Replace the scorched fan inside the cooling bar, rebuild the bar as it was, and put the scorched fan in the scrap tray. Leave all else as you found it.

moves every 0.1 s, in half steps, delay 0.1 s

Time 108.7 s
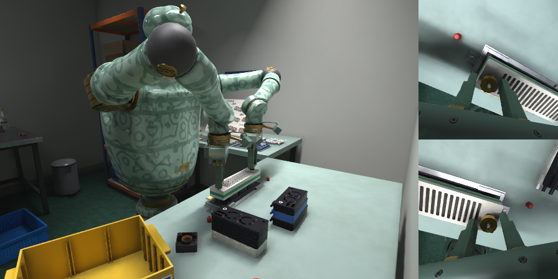C513 R506576425500600501504501400037e483482369 L541576464500600500480500402037e569491525

R500498500500474500475 L500498502500474500475
hold
hold
hold
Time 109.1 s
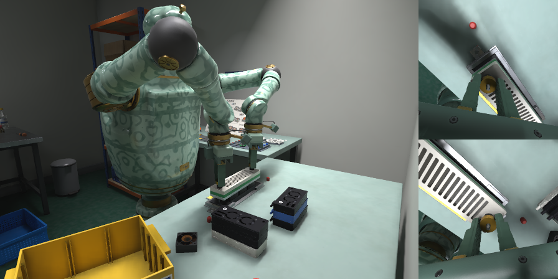C513 R506576425500600501526501403024e483481370 L541576464500600500501500400024e569491525

R498500500500510500500 L498500500500508500500
R498500500500550500500 L498500500500550500500
R498500500500594500500 L498500500500594498500
R498500500500616500500 L498500500500616498500
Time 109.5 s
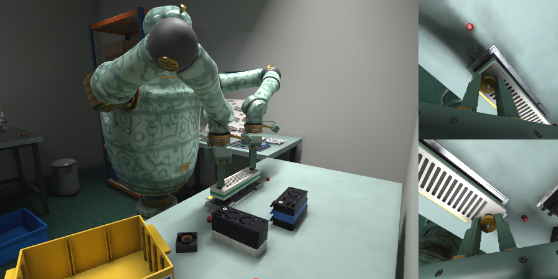C513 R506576425500600500501500400024e482483369 L541576464500600500477500403023e569492525

R498500500502620500500 L500500502500620498500
R500500500502620500500 L500500502500620498500
R500500500502620500500e494524489 L500500502498620498500
R500500500500620500500 L500500502498620498500e502530513
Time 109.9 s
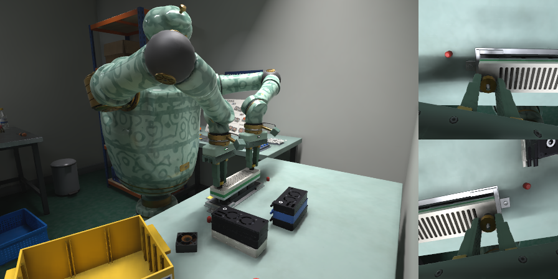C513 R506576425500600500430500428023e481488366 L541576464500600500415500447023e569496526

R500500500500620500500 L500500502500620498500
R500500500500620500500 L500500500500620498500
R498500500500620500500 L500500500500620498500
R500498500500620500500 L500500500498620498500
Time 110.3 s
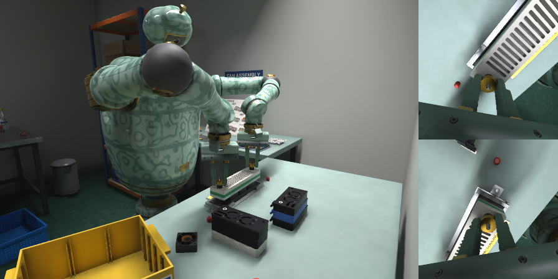C513 R506576425500600500402500520023e480496363 L541576464500600500409500543023e570502529

R500498500500620500500 L500498500498620498500
R500498500500620500500 L500498500498620498500
R500498500500620500500 L500498500498620498500
R500498500500620500500 L500498500498620498500
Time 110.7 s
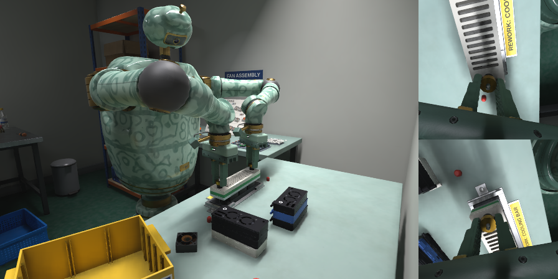C513 R506576425500600500444500583023e479502362 L541576464499600501465499594023e570506529

R500498500500620500500 L500498500498620498500
R500498500500620500500 L500498500498620498500
R500498500500620500500 L500498500498620498500
R500498500500620500500 L500498500498620500500
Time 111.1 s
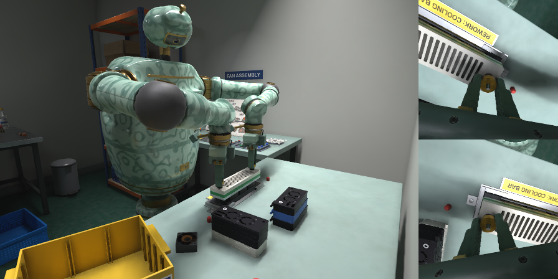C513 R506576425500600500529500596023e477510361 L541576464500600501551499586023e569510530

R498498500500620500500 L500498500498622500500
R498498500500620500500 L498498500498620498500
R498498500500620500500 L500498500498618498500
R500498500500618500500 L500498500498618498500
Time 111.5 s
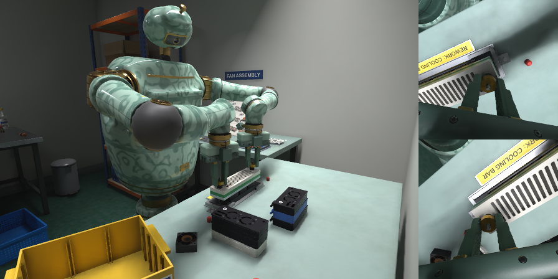C513 R506576425500600500593500537023e475519361 L541576464500600500599500514023e569515531

R500498500500612500500 L500498500498612498500
R500498502500570500500 L500498502498572498500
R500498500502526500500 L500498502500528498500
hold
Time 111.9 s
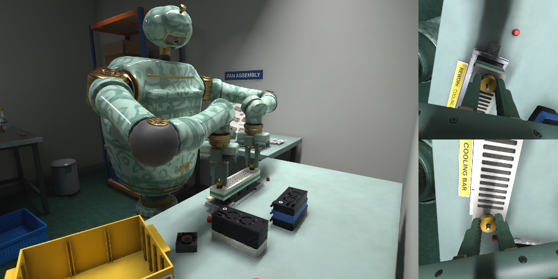C513 R506576425500600500593500464023e473527362 L541576464499600500582500442023e568519532

L500498500
R498498500500498500514 L500498500500498500514
hold
hold
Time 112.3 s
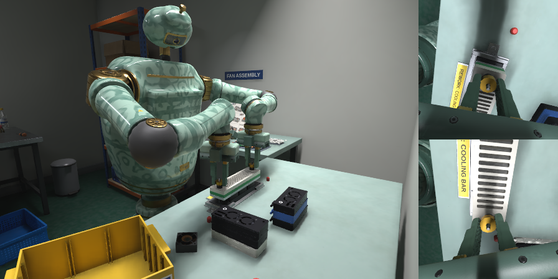C513 R506576424500600500593500463036e473527362 L541576464499600500581501442037e568518532

hold
R500500502500492500500 L498500502500492498500
R500500502500450500500 L500500502500452500500
R500498502500406500500 L500498500500406502500
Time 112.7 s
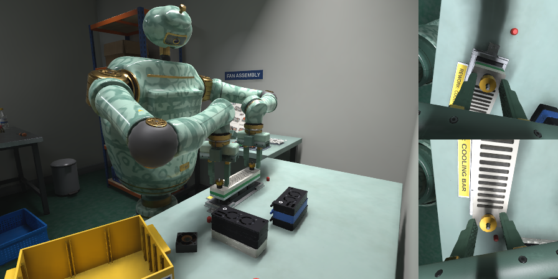C513 R506576425500600500595500469037e473525361 L541576465500600500585500447037e568518532

R500498500500384500500 L500498500500384502500
R498500500500380498500 L498500500500380500500
R498500500500380498500 L498500500500380500500
R498498502500382500500 L498498500500380502500
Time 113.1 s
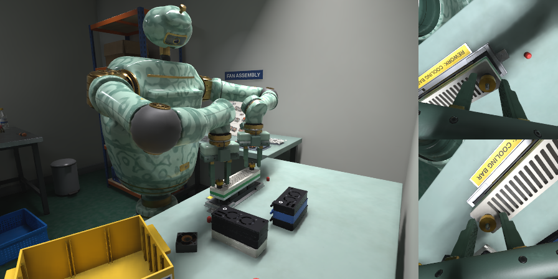C513 R506576425500600501586500551037e475516360 L541576464500600500596500529037e569513531

R500498502500382500500 L500498502500380502500
R500498500500380498500 L500500502502380502500
R500498500500380498500 L500498500502380502500
R500498500500380500500 L498498500502382502500
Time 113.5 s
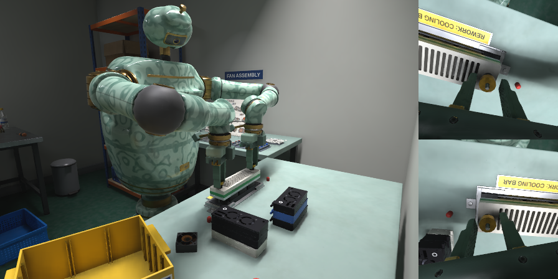C513 R506576425500600501525499597037e477510360 L541576464500600500548500588037e569510531

R500498500500380500500 L500500500500380500500
R500498500500382500500 L500500500500380500500
R500500500500382500500 L498498502500380502500
R500500500500380498500 L498498502502380502500
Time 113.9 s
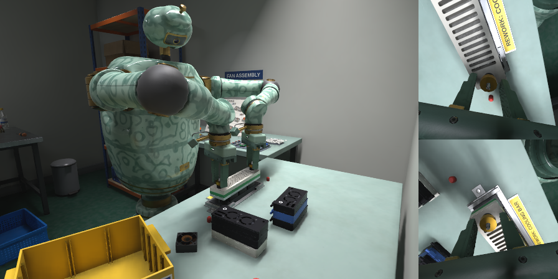C513 R506576425500600500433499574037e479499362 L541576464500600500452500588037e570504529

R498498502500380498500 L500498500502380502500
R498498502500380500500 L500500500502380502500
R500498500500380500500 L500500500500380502500
R500498500500382500500 L500498500500382500500
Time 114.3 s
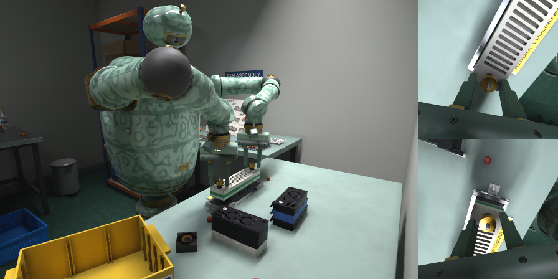C513 R506576425500600501400500505037e480494364 L541576464500600500404500528037e570500528

R500500500498382500500 L498498500502382500500
R500500500498380500500 L498498502502380502500
R500498500500380500500 L500500502500378502500
R498498502500380500500 L500500500500380502500e497486493
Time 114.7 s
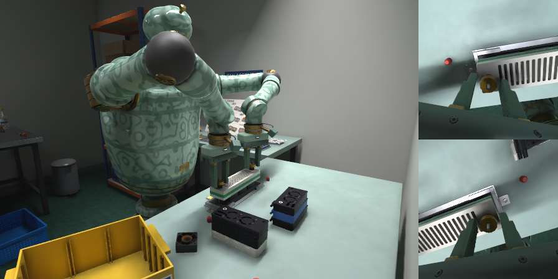C513 R506576425500600500442500419037e482485368 L541576464500600500424500435037e569495526

R498498500500380500500 L500498500500382502500
R500498500498388500500 L500498502500390500500
R500500500498430500500 L498498502500430500500
R498500500500474502475 L498500500500472500475
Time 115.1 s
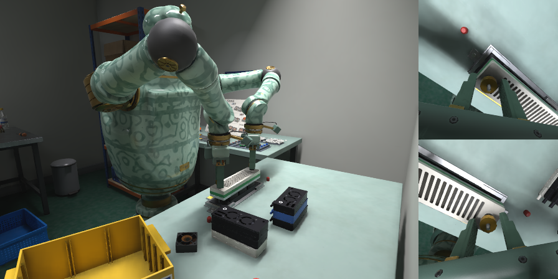C513 R506576425501600500521500402037e483480370 L541576464501600500496500400037e569491525

hold
R500498500
hold
R500498500500510500500 L500500500500510500500
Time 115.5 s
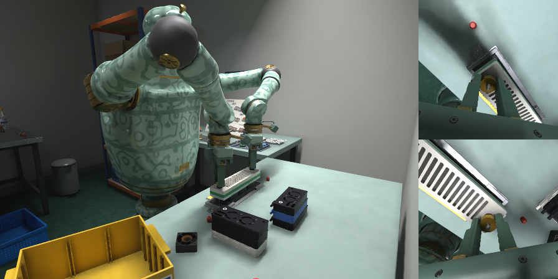C513 R506576425500600501525501403024e483481370 L541576464500600500502500400024e569491525

R500498500500550500500 L500500500500550500500
R500498500500594500500 L500500500500594500500
R500498500500614500500 L500500500500616498500
R500498500500618500500 L500500500498620498500
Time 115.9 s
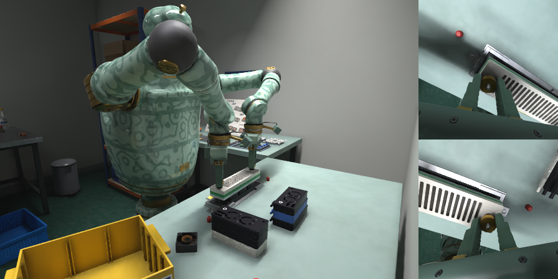C513 R506576425500600500479500402024e483483369 L541576464500600500456500410024e569493525

R500498500500620498500 L500500500498618498500
R500498500500620498500 L500500500500620498500
R500498500500620500500 L500500502500620498500
R500498500500620500500 L500500502498620498500
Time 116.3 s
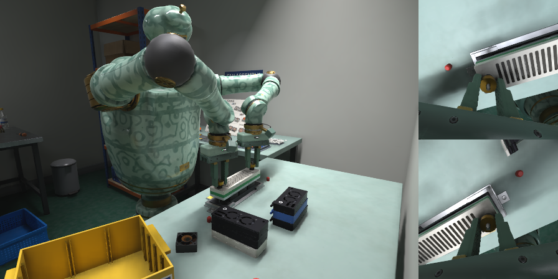C513 R506576425500600500406500465024e481491365 L541576464500600500401500489023e570498527

R500498500500620500500 L500500502498620498500e500528508
R500498500500618500500 L500500500500618498500
R500498500500618500500 L500500500500618498500
R498498500500620498500 L500498500498620498500
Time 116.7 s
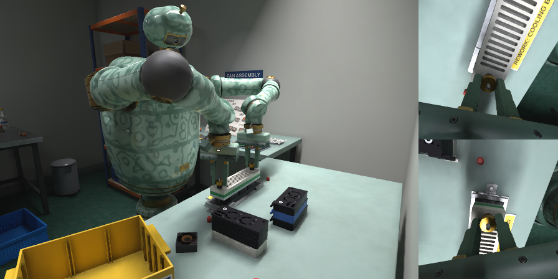C513 R506576425500600500414500551024e480498363 L541576464500600500429499570023e570504529

R498498500500620498500 L500498500498620498500
R498498500502620500500 L500498500498620498500
R498498500502618500500 L500498500498618498500
R498498500500620500500 L500498500498620498500
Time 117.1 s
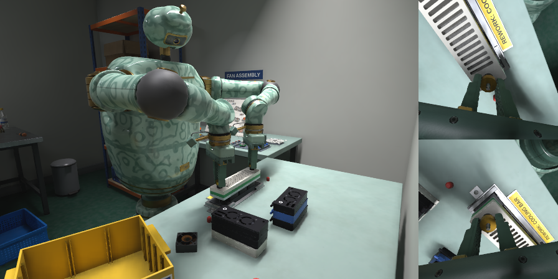C513 R506576425500600501485500599024e477506361 L541576464500600501509499600023e570508530

R498498500500620502500 L500498500498620498500
R498498500502620502500 L500498502498620498500
R498498500500620500500 L500498502498620498500
R498498500500618500500 L500498502498620498500
